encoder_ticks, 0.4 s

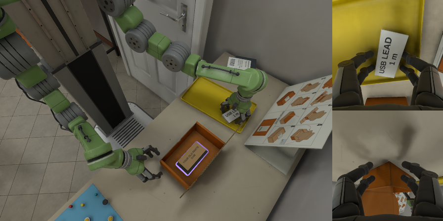R joints 2 -14 37 96 67 -117 -95, 519 -97 849, 37 45 -81, -77 63 0, 64, tips 19 -40 147, 18 40 146, -18 40 147, -18 -40 146. L joints 13 29 36 36 44 -125 -154, 622 324 819, 0 0 -100, 100 -9 0, 61, tips 18 38 146, 18 -39 146, -18 -38 146, -18 38 147. Torso joints 653. Base. Camera 688 -170 1578, -36 34 -87, 73 68 -4
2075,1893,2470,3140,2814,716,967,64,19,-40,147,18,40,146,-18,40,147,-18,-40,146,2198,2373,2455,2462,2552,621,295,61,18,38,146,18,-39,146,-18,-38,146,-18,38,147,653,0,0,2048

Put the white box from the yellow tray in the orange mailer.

2075,1893,2469,3140,2814,716,967,64,19,-41,147,18,39,146,-18,40,147,-18,-39,146,2197,2377,2438,2479,2551,620,181,33,18,25,145,18,-21,144,-18,-20,144,-18,21,144,653,0,0,2048
